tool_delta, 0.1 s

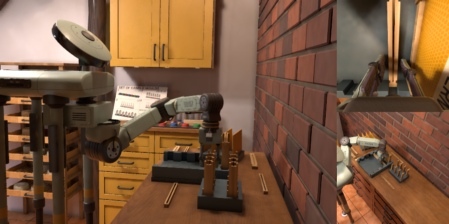R 162 367 1314, 0 100 0, 99 0 -17, 40. Base. Camera 411, 0 12 99, 100 -2 0

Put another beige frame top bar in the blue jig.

R520493464 B500500500
